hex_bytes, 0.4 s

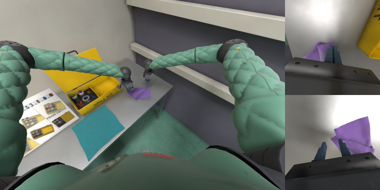R 53 677 676, 0 100 -1, -14 -1 -99, 39. L -125 654 544, 0 100 0, -65 0 76, 2. Base. Head -5 52. Camera 751, 0 79 61, 100 0 0

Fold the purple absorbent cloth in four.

7CF7FA8887F47E3BA4A42800800800800800800F3A800800800800800
